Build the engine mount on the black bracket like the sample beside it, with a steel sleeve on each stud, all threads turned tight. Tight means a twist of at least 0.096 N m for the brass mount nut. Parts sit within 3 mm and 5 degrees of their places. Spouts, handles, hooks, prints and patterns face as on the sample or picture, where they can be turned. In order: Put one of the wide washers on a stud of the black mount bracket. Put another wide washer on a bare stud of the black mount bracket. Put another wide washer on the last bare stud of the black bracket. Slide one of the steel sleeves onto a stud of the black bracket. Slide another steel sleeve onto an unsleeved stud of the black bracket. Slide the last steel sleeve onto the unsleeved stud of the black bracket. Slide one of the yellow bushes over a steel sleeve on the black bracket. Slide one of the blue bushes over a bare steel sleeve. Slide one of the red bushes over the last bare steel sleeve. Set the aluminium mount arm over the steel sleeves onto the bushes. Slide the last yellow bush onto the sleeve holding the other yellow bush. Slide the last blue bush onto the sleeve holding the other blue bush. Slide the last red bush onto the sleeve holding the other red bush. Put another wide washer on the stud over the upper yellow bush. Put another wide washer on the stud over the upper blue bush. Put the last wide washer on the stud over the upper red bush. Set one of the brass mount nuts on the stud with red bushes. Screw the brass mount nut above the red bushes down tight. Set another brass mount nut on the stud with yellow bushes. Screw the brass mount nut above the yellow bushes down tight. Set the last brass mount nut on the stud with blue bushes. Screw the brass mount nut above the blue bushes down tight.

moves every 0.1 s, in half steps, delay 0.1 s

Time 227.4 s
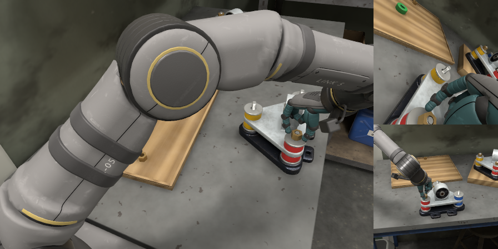C542 R549603357500600500452500588011t505523605i523555605m505538559e493535313

Rt503510499i498490498
Rt509512498i493487497
Rt511508499
Rt510507499
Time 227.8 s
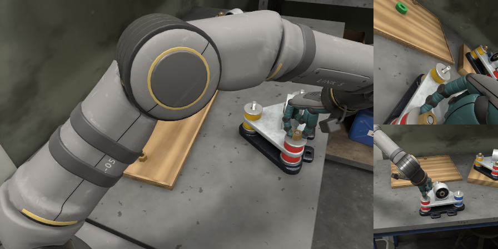C542 R549603357500600500452500588000t503530605i524547605m505538559e493535313

Ri495492497
Rt510509497i495492496
Ri494492496
Rt510511496
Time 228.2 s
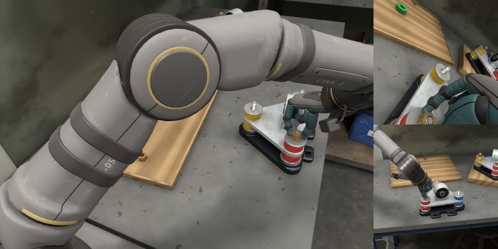C542 R549602357500600500452500588004t506527605i521549605m505538559e493535313

Rt510511496i496490496
Rt509512496i497489496
Rt508513496
Rt504500500i497501500
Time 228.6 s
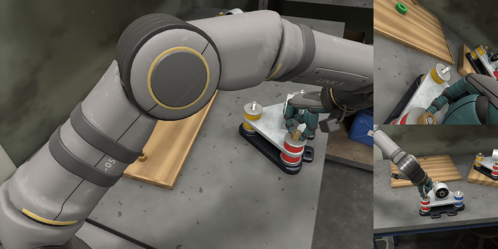C542 R549603357500600500452500588007t512525605i515551605m505538559e493535313

Rt503498500i498503500
Rt502496500i499505500
Rt499497499i501504499
Rt493498500i506502500
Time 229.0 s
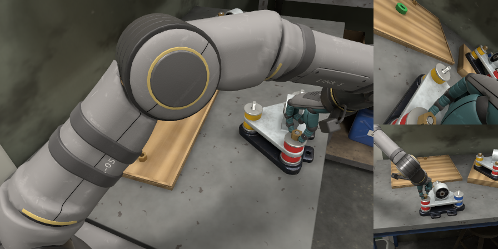C542 R549603357500600500452500588011t515523605i513555605m505538559e493535313

Rt488502500i511498500
Rt487505500i513495500
Rt492507500i508493500
Rt500509499i501491499
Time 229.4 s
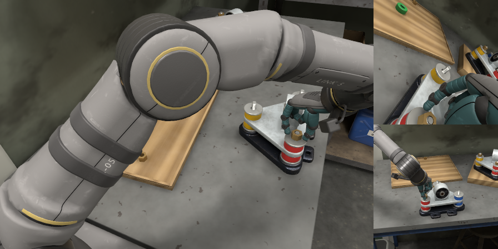C542 R549603357500600500452500588009t503524605i525554605m505538559e493535313

Rt507512498i495488497
Rt510513498i493487496
R499500502t510508499i494492497
hold
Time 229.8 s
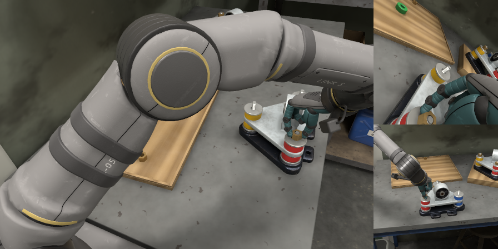C542 R549603357500600500452500588000t504530605i524547605m505538559e493535313

Rt510508498
Rt510509497i495492496
Rt510510496
Rt510511496i495491496
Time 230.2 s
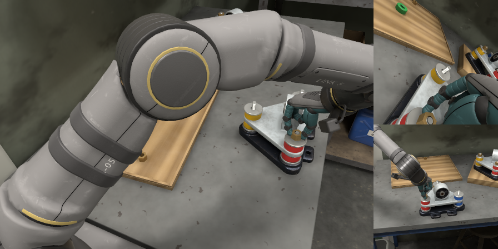C542 R549603357500600500452500588004t507527605i520549605m505538559e493535313

Rt510512496i496490496
hold
Rt507514496i498489496
Rt502499500i497502500
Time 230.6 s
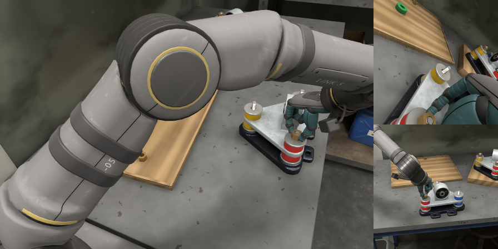C542 R549603357500600500452500588007t513525605i515551605m505538559e493535313

Rt502496500i498505500
Rt500496499i500505500
R500500500t496498500i505503500
Rt490501500i510500500
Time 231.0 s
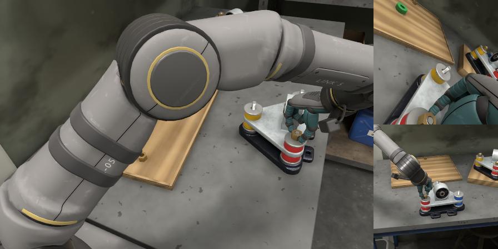C542 R549603357500600500452500588012t515522605i513556605m505538559e493535313

Rt486504500i512496500
Rt489507500i510494500
Rt496508499i503492499
Rt505511499i497490498
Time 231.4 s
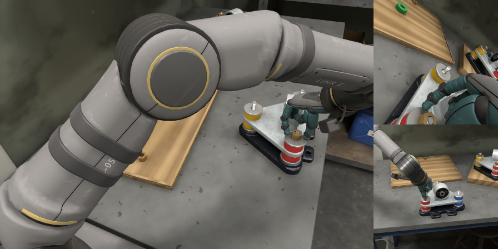C542 R549603357500600500452500588007t501526605i526552605m505538559e493535313

Rt509513498i493487496
Rt511508499i495491497
hold
Ri495493497
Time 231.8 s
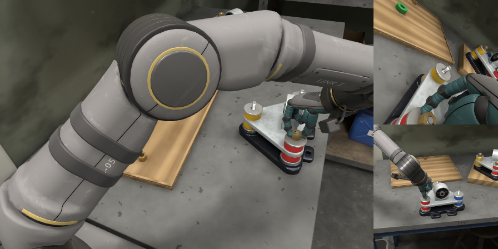C542 R549603357500600500452500588001t504529605i523547605m505538559e493535313

Rt510509498
Rt510509497i494492496
Rt511511496i495491496
hold
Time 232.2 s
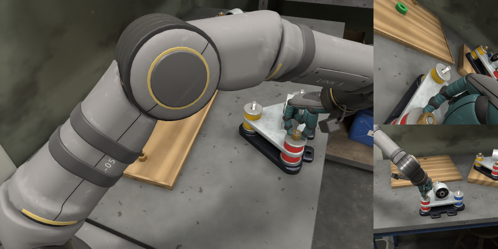C542 R549603357500600500452500588005t507527605i519550605m505538559e493535313

Rt510513496i497489496
Ri498489496
Rt504500499i497501500
Rt503497499i498504500
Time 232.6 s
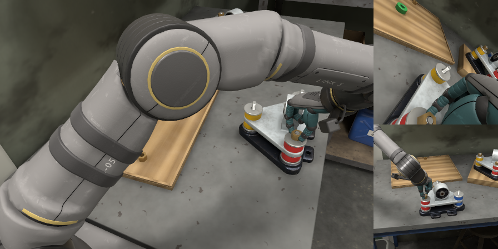C542 R549603357500600500452500588007t513525605i514552605m505538559e493535313

Rt502496499i499505500
Rt498497500i502504500
Rt492499500i507501500
Rt488503500i512497500
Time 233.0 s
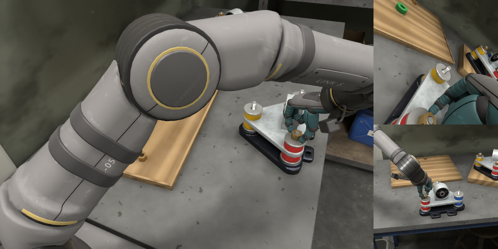C542 R549603357500600500452500588013t514521605i514556605m505538559e493535313

Rt487506500i512494500
Rt493507500i506493499
Rt501510499i499491498
Rt508513499i494488497
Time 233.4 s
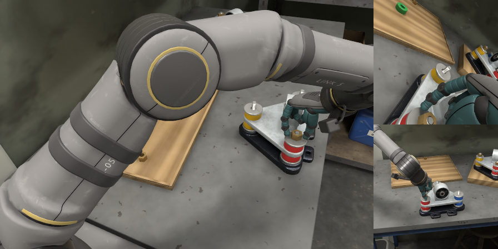C542 R549603357500600500452500588005t501527605i526551605m505538559e493535313

Rt510512498i494488497
Rt510508499i495492498
Rt510507499
Rt511508498i495492496
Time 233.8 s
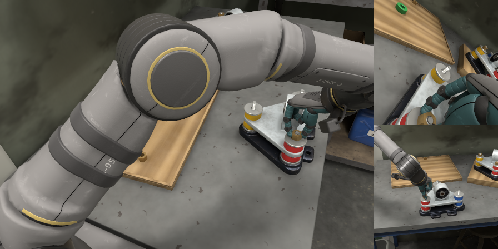C542 R549603357500600500452500588001t504529605i523547605m505538559e493535313

Rt511509497i495492496
Rt511510496
Rt511511496i495491496
Rt510512496i496490496
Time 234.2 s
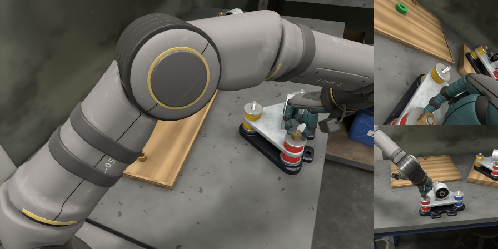C542 R549603357500600500452500588005t508526605i519550605m505538559e493535313

Rt509513496
Ri499489496
Rt503499500i498503500
Rt502496500i498505500
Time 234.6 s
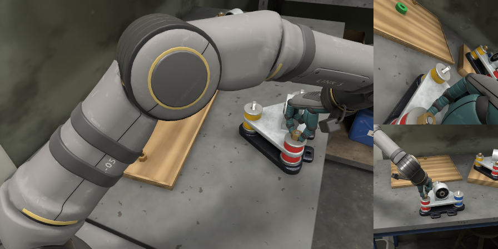C542 R549603357500600500452500588007t514525605i514552605m505538559e493535313

Rt500496500i500505500
R500500500t495498500i505503500
Rt489501500i510499500
Rt486505500i512495500
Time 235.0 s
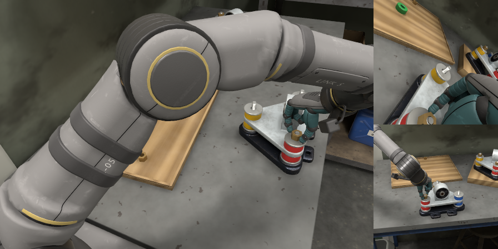C542 R549603357500600500452500588013t512522605i516557605m505538559e493535313

Rt490507499i509494499
Rt498509499i502492499
Rt506511498i496489497
Rt510512498i493487497
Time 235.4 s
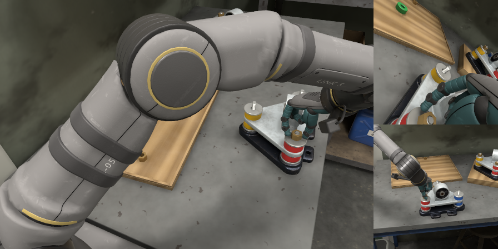C542 R549603357500600500452500588002t502529605i525549605m505538559e493535313

Rt511508499i495491497
Ri495492497
hold
Rt510509497i495492496
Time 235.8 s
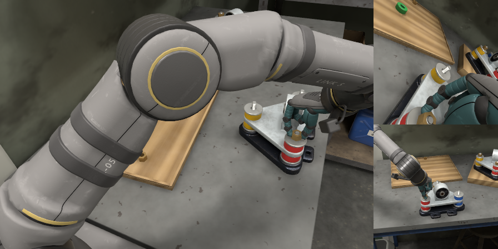C542 R549603357500600500452500588002t505529605i522548605m505538559e493535313

Rt511510497i495491496
Rt511510496i495491496
Rt510511496i495490496
Rt509513496
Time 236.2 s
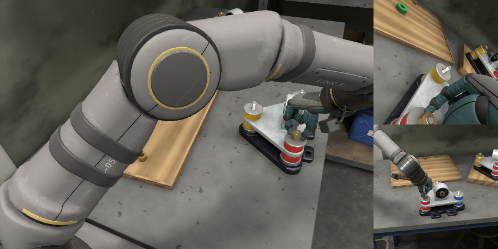C542 R549603357500600500452500588006t509526605i518551605m505538559e493535313

hold
Rt503500500i498501500
Rt502497499i499505500
Rt501496499
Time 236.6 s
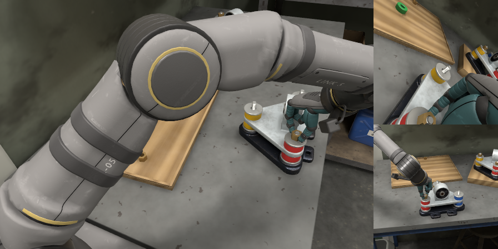C542 R549603357500600500452500588008t514525605i513553605m505538559e493535313

Rt497497500i503503500
Rt491499500i509500500
Rt487503500i512497500
Rt488506500i512495500
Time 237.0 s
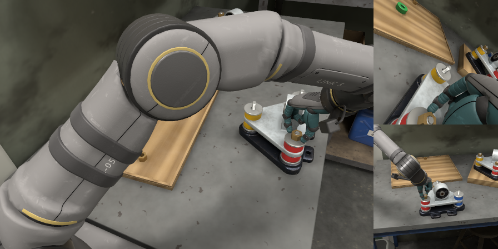C542 R549603357500600500452500588013t510522605i518556605m505538559e493535313

Rt495508500i505493500
Rt503511499i498490498
Rt509513498i493487496
Rt511509499i494490497
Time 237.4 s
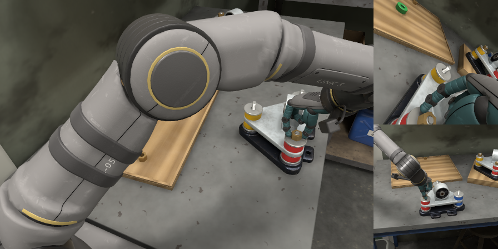C542 R549603357500600500452500588001t503529605i524548605m505538559e493535313

Rt510507499
hold
Rt510508497i495492496
Rt510509497
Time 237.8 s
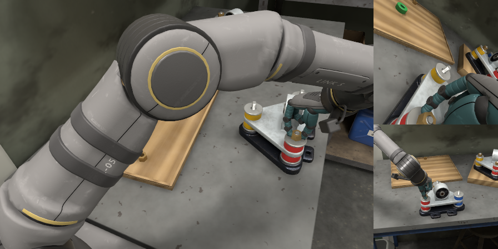C542 R549603357500600500452500588002t505528605i523548606m505538559e493535313

Rt510510496i494491495
Rt510511496i495490496
hold
Rt508513496i498489496
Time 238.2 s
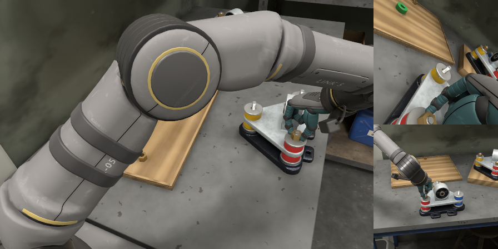C542 R549603357500600500452500588006t510526605i516551605m505538559e493535313

Rt504500500i498501500
Rt503498500i498503500
Rt502496500i498505500
Rt499497500i501504500
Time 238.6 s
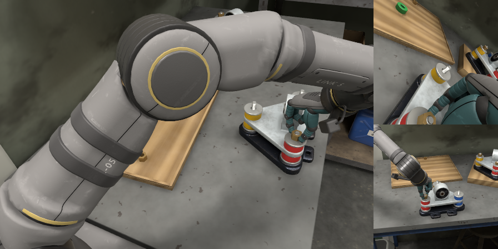C542 R549603357500600500452500588010t514524605i513554606m505538559e493535313

Rt493498500i506502500
Rt488502500i511498500
Rt487505500i512494500
Rt492507499i508493499
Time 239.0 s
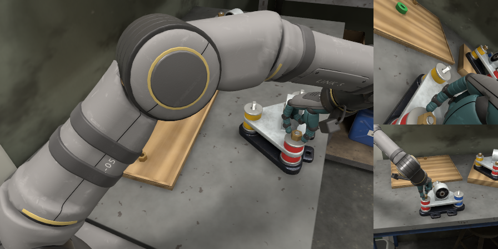C542 R549603357500600500452500588012t507522605i521556606m505538559e493535313

Rt500509499i501491498
Rt507512498i495489497
Rt509512498i493488496
Rt510508499i495492498
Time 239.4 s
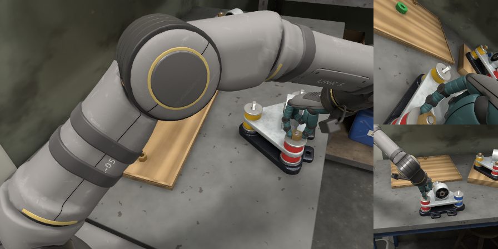C542 R549603357500600500452500588000t503530604i524547604m505538559e493535313

hold
Rt511508498i496492497
Ri495492496
Rt510510497i494491496
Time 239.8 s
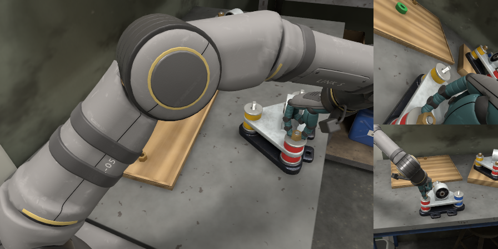C542 R549603357500600500452500588003t506528605i522549605m505538559e493535313

Rt510511496
Rt510512496i496490496
Ri497489496
hold
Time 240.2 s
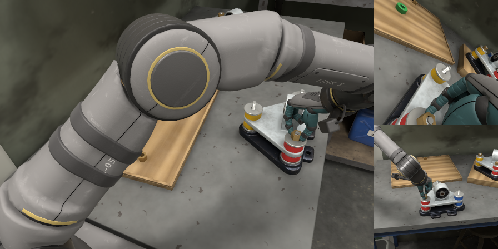C542 R549603357500600500452500588007t511526605i516551605m505538559e493535313

Rt503499500i498502500
Rt501496499i499505500
Ri500505500
Rt496497500i505503500
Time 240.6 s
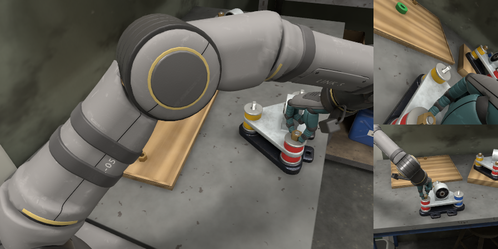C542 R549603357500600500452500588010t515523605i513555605m505538559e493535313

R500500500t490500500i510500500
Rt487504500i513496500
Rt489507500i510494500
Rt496508500i503492499
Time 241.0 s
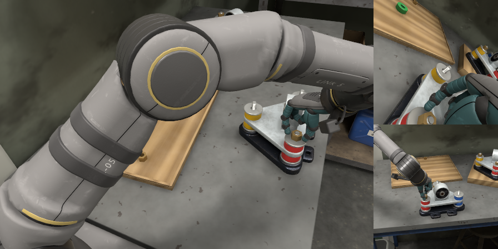C542 R549603357500600500452500588010t504523605i524555606m505538559e493535313

Rt504511499i496489498
Rt509513498i493487496
Rt511508499i495491497
R499500502
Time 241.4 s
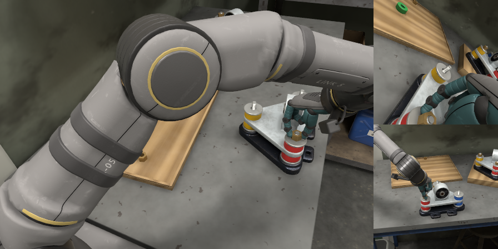C542 R549603357500600500452500588000t503530605i523547605m505538559e493535313

Rt510507498i495492497
Rt510508497
Rt510510497i494492496
Rt511511497
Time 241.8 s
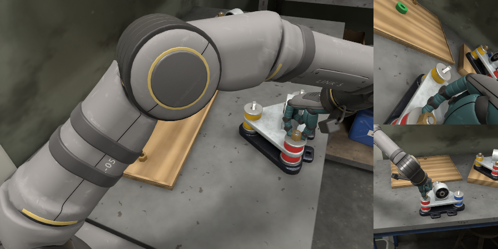C542 R549603357500600500452500588004t506527605i521549605m505538559e493535313

Rt510512496i495491496
Rt509513496
Rt508513495
Rt504500500i498501500
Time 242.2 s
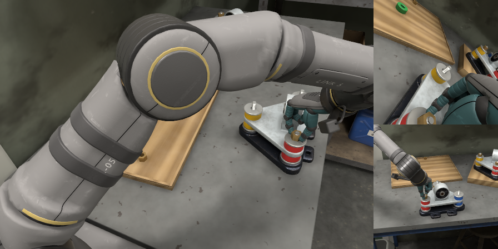C542 R549603357500600500452500588007t512525605i515551605m505538559e493535313

Rt503497500i498504500
Rt502496500i498505500
Rt499497500i502504500
Rt492499500i507501500
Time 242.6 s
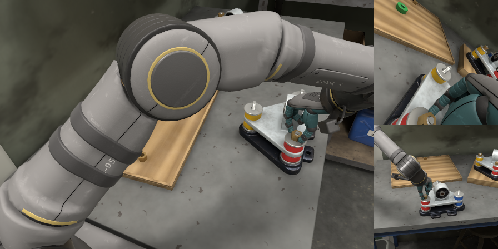C542 R549603357500600500452500588012t515522605i513555605m505538559e493535313

Rt487503500i512497500
Rt487506500i512494500
Rt493508499i506493499
Rt502510499i499491498
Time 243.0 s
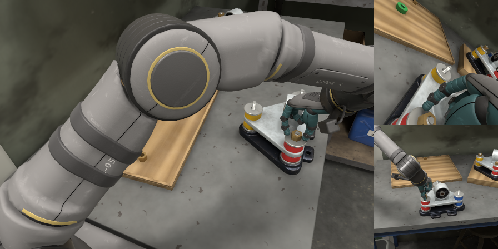C542 R549603357500600500452500588009t502524605i525553606m505538559e493535313

Rt508512498i494488497
Rt510512498i494488497
Rt510508499i495492498
Rt510507499i495493497
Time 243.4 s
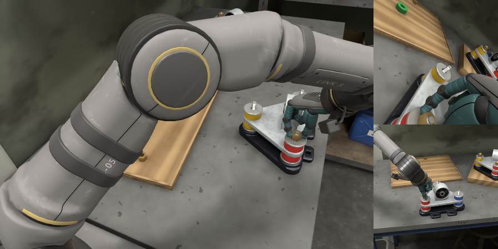C542 R549603357500600500452500588000t503530605i524547605m505538559e493535313

Rt511508498
Rt511509497i495492496
Rt511511496i495491496
Ri495491496
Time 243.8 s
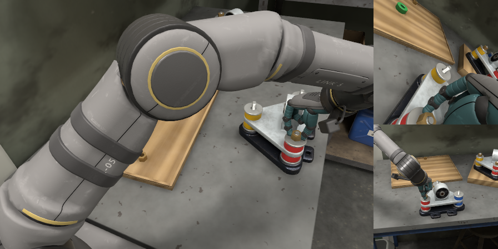C542 R549603357500600500452500588005t507527605i520549605m505538559e493535313

Rt509513496i496490496
Rt508513496
hold
Rt503498499i499503500
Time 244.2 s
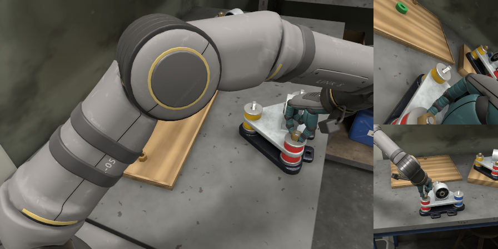C542 R549603357500600500452500588007t513525605i514552605m505538559e493535313

Rt502496499i499505500
Rt500496500i500505500
Rt495498500i505503500
Rt489501500i510499500
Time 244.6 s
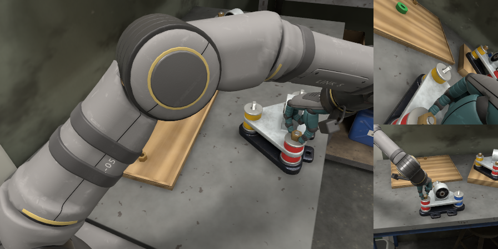C542 R549603357500600500452500588013t515522605i513556605m505538559e493535313

Rt487505500i513495500
Rt490507500i509494500
Rt498509500i502492499
Rt506512499i496489498
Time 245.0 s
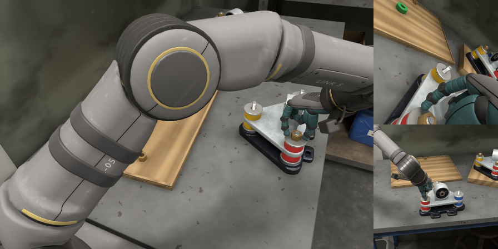C542 R549603357500600500452500588007t501526605i526552606m505538559e493535313

Rt509513498i493487496
Rt511508499i495492497
hold
Rt510508498i495492497
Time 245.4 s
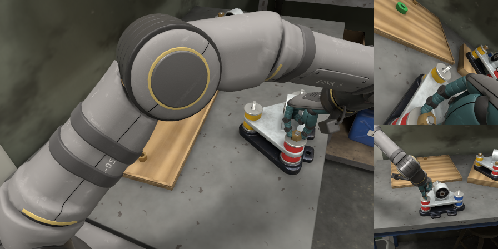C542 R549603357500600500452500588001t504529605i523547605m505538559e493535313

Rt510509497i495492496
Rt510510496i494492496
R500500500t510511496
Rt510512496i496490496
